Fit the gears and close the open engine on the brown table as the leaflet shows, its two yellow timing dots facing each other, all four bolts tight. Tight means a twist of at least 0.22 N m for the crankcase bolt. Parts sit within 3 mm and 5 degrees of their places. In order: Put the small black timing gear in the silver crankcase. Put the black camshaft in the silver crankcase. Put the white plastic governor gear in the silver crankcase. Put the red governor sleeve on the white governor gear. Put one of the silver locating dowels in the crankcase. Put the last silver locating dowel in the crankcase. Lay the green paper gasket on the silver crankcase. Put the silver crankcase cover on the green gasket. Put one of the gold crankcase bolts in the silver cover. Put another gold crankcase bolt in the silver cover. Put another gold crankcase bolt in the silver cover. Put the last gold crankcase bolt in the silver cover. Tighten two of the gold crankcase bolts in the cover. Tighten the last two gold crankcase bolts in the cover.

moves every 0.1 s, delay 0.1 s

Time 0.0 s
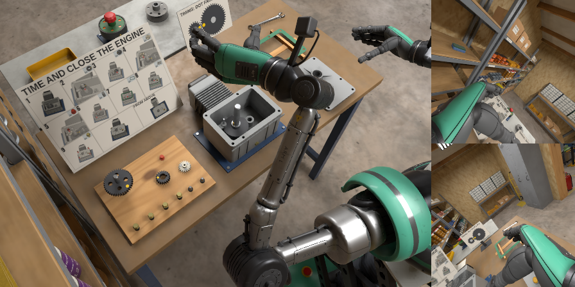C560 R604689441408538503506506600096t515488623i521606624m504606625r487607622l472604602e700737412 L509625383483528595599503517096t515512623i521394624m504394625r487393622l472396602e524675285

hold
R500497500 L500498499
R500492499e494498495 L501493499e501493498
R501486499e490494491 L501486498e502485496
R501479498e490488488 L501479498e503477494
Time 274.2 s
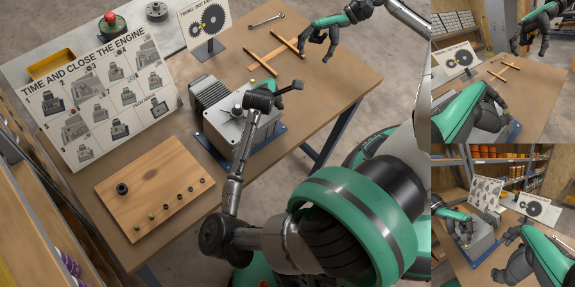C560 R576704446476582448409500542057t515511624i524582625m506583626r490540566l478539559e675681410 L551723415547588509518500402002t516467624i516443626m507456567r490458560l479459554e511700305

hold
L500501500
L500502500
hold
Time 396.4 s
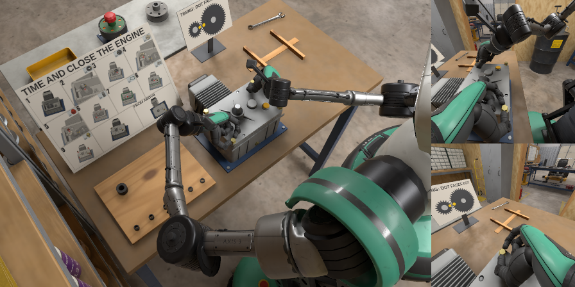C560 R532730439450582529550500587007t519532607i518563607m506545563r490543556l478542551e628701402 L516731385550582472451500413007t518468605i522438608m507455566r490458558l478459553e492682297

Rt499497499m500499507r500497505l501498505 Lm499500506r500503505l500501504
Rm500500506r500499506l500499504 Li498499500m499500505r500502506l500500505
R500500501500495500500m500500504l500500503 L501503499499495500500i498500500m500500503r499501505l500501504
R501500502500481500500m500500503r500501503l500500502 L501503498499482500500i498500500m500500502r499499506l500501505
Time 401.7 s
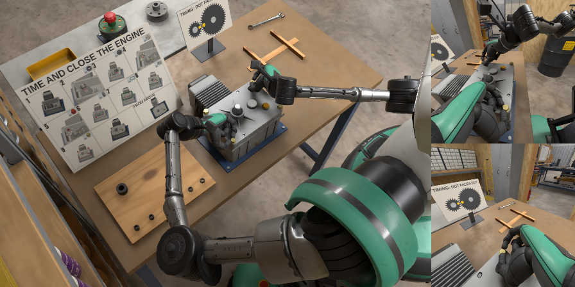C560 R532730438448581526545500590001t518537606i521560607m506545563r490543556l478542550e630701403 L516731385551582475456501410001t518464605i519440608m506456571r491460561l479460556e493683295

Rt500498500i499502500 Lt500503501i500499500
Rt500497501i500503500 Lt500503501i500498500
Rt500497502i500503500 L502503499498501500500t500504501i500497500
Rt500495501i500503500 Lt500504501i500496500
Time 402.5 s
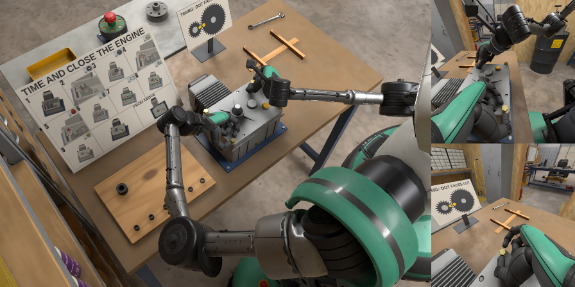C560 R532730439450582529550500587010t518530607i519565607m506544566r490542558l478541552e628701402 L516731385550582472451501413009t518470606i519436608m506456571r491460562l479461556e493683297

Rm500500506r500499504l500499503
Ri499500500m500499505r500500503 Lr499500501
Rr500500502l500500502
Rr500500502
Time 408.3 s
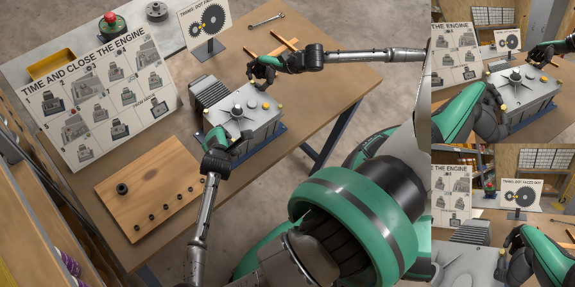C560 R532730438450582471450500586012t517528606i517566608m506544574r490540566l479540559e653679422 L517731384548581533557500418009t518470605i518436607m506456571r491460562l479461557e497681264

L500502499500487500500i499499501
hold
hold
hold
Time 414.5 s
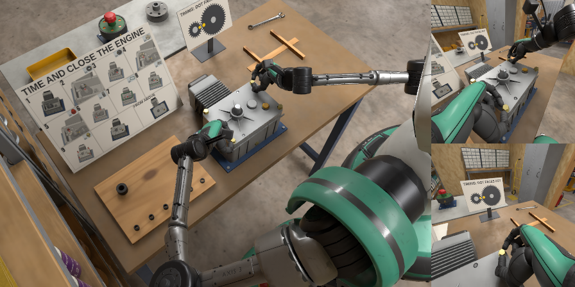C560 R532730439443582503506500600006t517532606i518561608m506545563r489543557l478541551e644692414 L515731384557582506512500401004t518466606i518440607m506455563r490458556l478458551e491678274

Rt500497500m500500506r500498504l500499503 Lt500507501i499493500m500500506r500501504l501503503
Rm500500506r500500504l501497504 Lt500503500i499494501m500500506r500501503l501502505
Rm500500506r500500504l501499505 Li499496501m500500506r500501506l500500504
R500500500500497500500i500500499m500499505r500500503 L501500500500497500500t500499499m500501505l500500503
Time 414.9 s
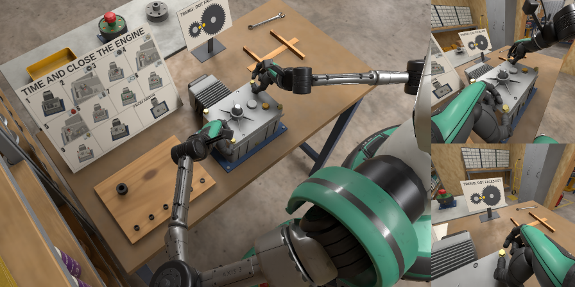C560 R532730439443582503506500600012t517528606i517566608m506544570r490542561l478539555e644692414 L515731384557582506512500401013t518473607i517433607m506456569r490459560l479461555e491678274

R500500500500491500500l500501503 L503501499500491500500r500500504
R499500500500485500500r500500502l500500502 L505502497500485500500m500500502l501500502
R500500501500482500500 L505502497499482500500i500500501r500500502
R500500501500481500500 L504502497499481500500l500500502
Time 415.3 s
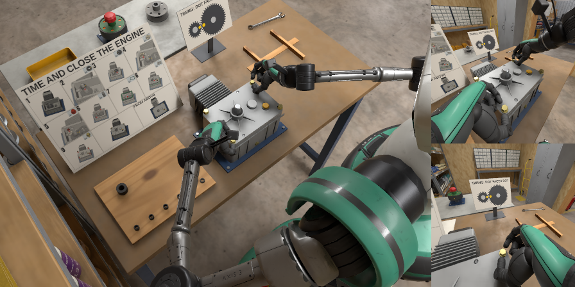C560 R532730438443582493488500599011t517528606i517566607m506543574r490542564l478539559e648689416 L516731384555582517529500404013t518472606i517432608m506457574r490459565l479461558e492676270

R500500501500481500500r500499501 L503502497500481500500i500502500l500500501
R500500501500481500500 L502502497500481500500i500502500
R500500501500481500500 L501502498500481500500
R500500502500481500500r500499501 L501502499499481499500i500501501
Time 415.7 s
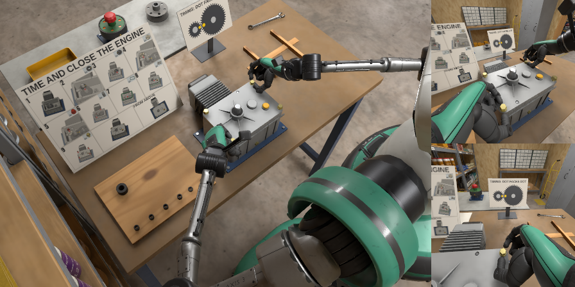C560 R532730438447582479463500593011t518528606i517566607m506543574r490541565l478539559e652683420 L517731384549582530553500415012t518472606i518434607m506456574r490460566l478461559e495678265

R500500502499481500500t500500501e503480512 L501502499499481499500
R500499502499484500500 L500502499500483500500i499501501
R500499502500491500500 L500502499500490500500
hold
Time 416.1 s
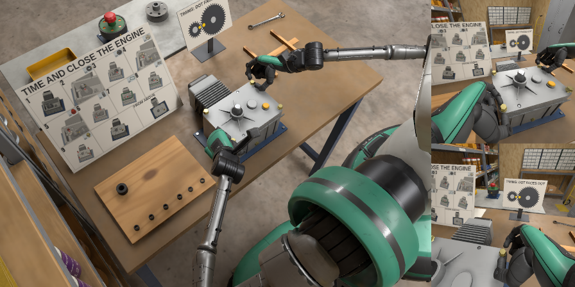C560 R532730438453582468444500583011t518528607i517566607m506543574r490540566l478539559e652677423 L517731384542581540569500428011t518472606i517435608m506456574r490460566l478461559e500684263

L500502499499499500500
R500500500500500500500
hold
hold
R500500500500494500500 L500502500499505500500
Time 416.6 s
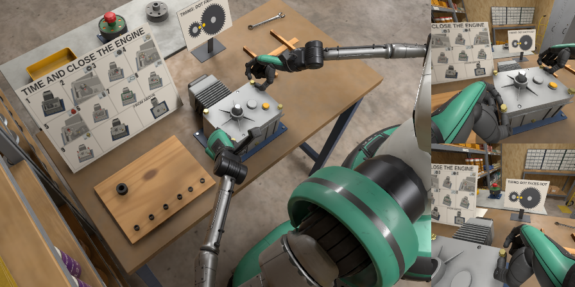C560 R532730438453582468444500583011t518528607i517566607m506543574r490540566l478539559e652677423 L517731384541582540570500429011t518472606i517435608m506456574r490460566l478461559e500684263

R500500500500487500500 L499502500499512500500i500499500
R500500502500483500500 L498502501499516499500
R499500502499483500500 L498502502500517499500
R499500502499483500500 L499502502500517500500
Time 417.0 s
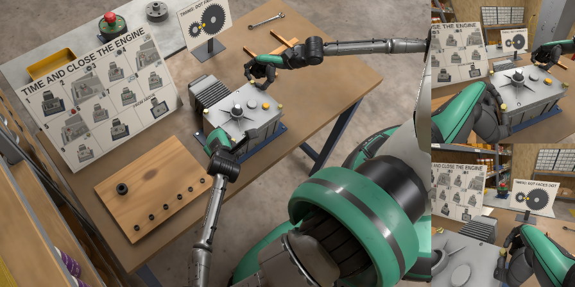C560 R532730438458582462432500573011t518529607i517566607m506543574r490540566l478539559e651673426 L517731384546582534560500420011t518472606i518435607m506456574r490460566l478461559e497680264

R499500502500483500500 L499501502499517500500
R500499501500488501500t499499499 L499501501499517500500i499498502
R500499500500494501500 L499501502500517499500
L499501501500512499500i499497502
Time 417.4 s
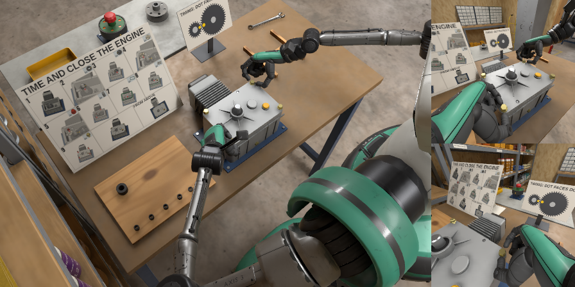C560 R532730438467582453418500557011t517528606i517566607m506543574r490540566l478539559e648671427 L516731384553582521537500407011t518472606i518436607m506456574r490460566l478461559e491675269

hold
R500500500 Li499497502
Rt500501501i500499501 Lt500499500i500500501
Rt500504501i500496501 Lt500495500i501504500
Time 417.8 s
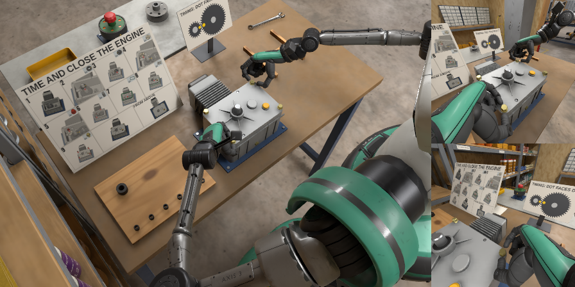C560 R532730438468582453417500556012t517528606i517566608m506543574r490540566l478539559e648671427 L516731384555582517530500405011t518472606i518435608m506456574r490460566l478461559e491674270

Ri501495500
Rt500504500i501494500 Li500505500
Ri500500499 Lt500498500i500504500
Rt500502500 Li499500500
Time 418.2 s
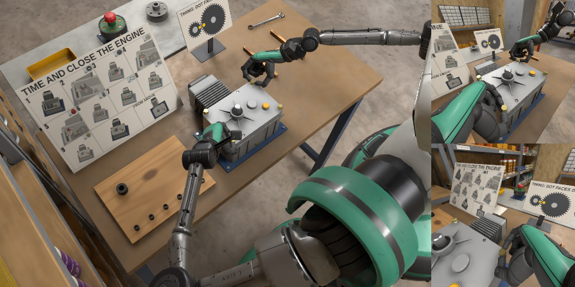C560 R532730438467582453417500556005t517533607i518561608m506543574r490540566l478539559e648671427 L516731385555582517530500405004t518467606i518439608m506456574r490460566l478461559e491675270

Rt500502500 Lt500498500i500499500
Rt500503500 Lt500497500
Rt500503500
Lt500499500
Rt500499499i500498499 Lt500497498i501505498m500500499r500500499l501500499
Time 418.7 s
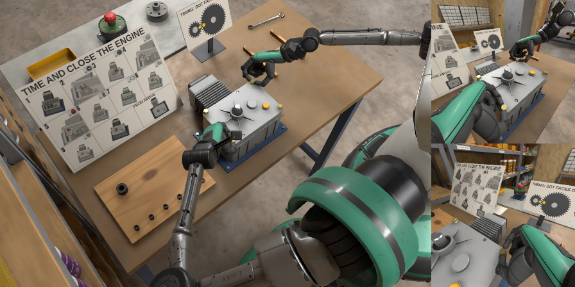C560 R532730438468582453417500556003t518536607i518564608m506543574r490540566l478539559e648671427 L516731384555582517530500405002t518464606i518438607m506456574r490460566l478461559e491675270

Rt501506495i502491496m500500498r500500498l501500499 Lt501490494i502512494m500500497r500500497l501500497
Rt502513491i503485492m500500497r500500497l501500497 Lt502483489i503518490
Rt502516490i503485491m500500497 Lm500500497r500500497l501500497
Rt502516491m500500497r500500497l501500497 L501501500500501500500m500500497r500500497
R500499500500504500500i503484491m500500497r500500497 L501501500500505500500m500500497l500500498
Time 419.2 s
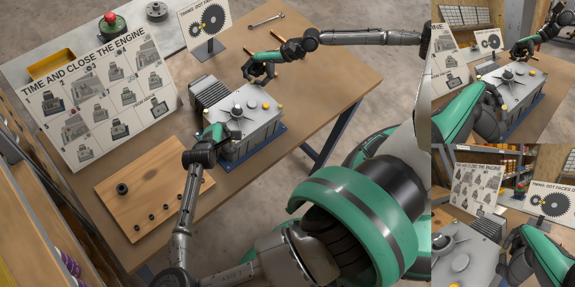C560 R532730438468582453417500556000t518537605i519561607m507543571r490540563l479539557e648671427 L516731384555582517530500405002t519464606i519439607m506456570r490460563l479461556e491674270

R500499499500510500500t502516491m500500497l500500498 L501501501500510500500m500500497r500500497l500500498
R500500499500513500500m500500497r500500497l500500498e506496501 L501501501500514500500
R500500499500513500500 L501501501500515500500t502482490m500500497r500499497l500499498
R500501499500513500500t502517489m500500497r500501497l500501498 L502501501500515500500e498503514
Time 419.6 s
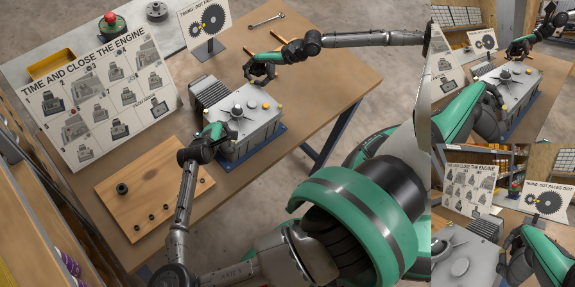C560 R532730438463582457424500565000t518537606i518560607m507543567r490540560l479539554e650670428 L516731384556582511519500402001t518464606i520440607m506456567r490460560l479461554e490675273

R500501499500514500500 L502501501500515500500m500500497r500499498l500499498
R500501499500514500500 L502501501500515500500
R500501499500513500500m500501498r500501499l500501499 L502501501500515500500
R500501499500513500500 L502501501500515500500t502483489i502517490m500499499r500499499l500499499
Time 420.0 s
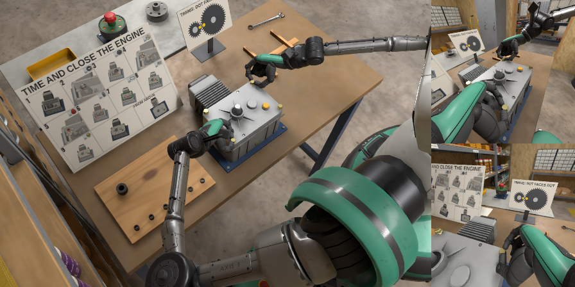C560 R532730438454582465439500579000t518537606i518560607m507543564r490541557l478540552e652674425 L516731384557582498496500400001t518464606i520440607m506456564r490459557l478459551e490677280

R500501499500514499500 L502501501500515500500
R500501499500514499500m500501500r500501499l500501499 L502501501500515500500
R500501499500514500500e497509495 L502501501500515500500t502483490r499499499
R500501499500513500500 L502501501500515500500
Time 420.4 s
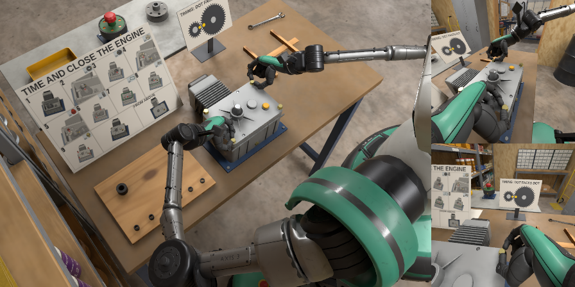C560 R532730438449582475455500589001t518537606i518560607m507545563r490542556l478542551e652679422 L516731384556582486476500403000t519463606i519440607m506455563r490458556l478458551e490679287

R500500499500513500500 L503501501500515500500
R499500499500514500500 L503502501499516500500
R499500499500514500500 L503501501499515500500
R499500499500514500500 L502501500500511500500
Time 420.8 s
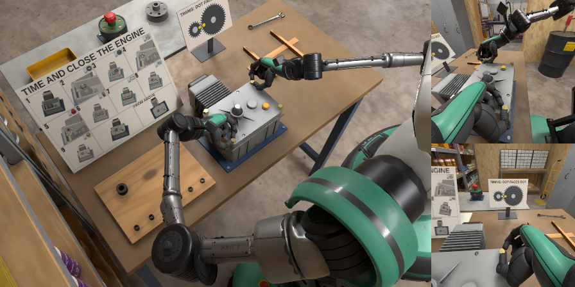C560 R532730438445582483471500596001t517537606i518560607m507545563r490542556l478542551e651682421 L516731385553582476459500409000t518463606i518440607m506455563r490457556l478458551e491680293

R500501500500513500500
R500501500500509500500
hold
hold
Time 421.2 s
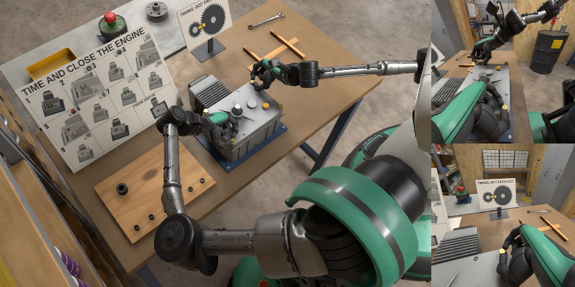C560 R532730438443582493487500599001t517537606i518560607m507545563r490542556l478542551e649686418 L516731385550582472451500413000t518463606i518440607m506455563r490457556l478458551e491680297

L500500500
hold
hold
hold
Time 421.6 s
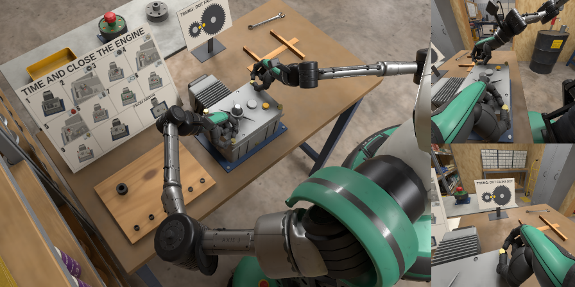C560 R532730438442582493488500599001t517537606i518560607m507545563r490542556l478542551e648686418 L516731385550582471451500413000t518463606i518440608m506455563r490457556l478458551e491680297

Rt503515491r500501500 Lt501484490
Rt502508496i502492496 Lt501492496i502509496
Rt499500500i500500501r500499500 Lt500501500i500501500
Rt500499500i500501500r500499500 Li500499500
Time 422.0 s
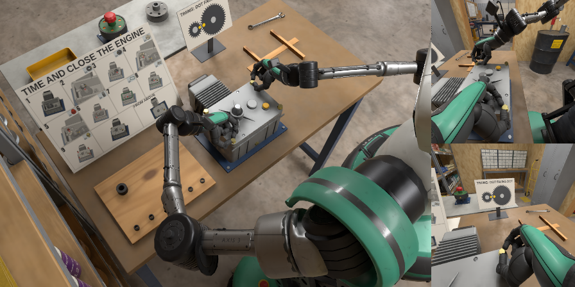C560 R532730438443582493488500599001t517536606i518560607m507545563r490543556l478542551e648686418 L516731385550582472451500413000t518463606i519440608m506455563r490457556l478458551e491680297

Rt499498500i499503500 Lt500502500i499498500
Rt500498500i499503500 Lt500503500i499497500
Rt500497500i499504500 Lt500504500i499496500
Rt500496501 Lt500506502m500501505r500502503l500501501
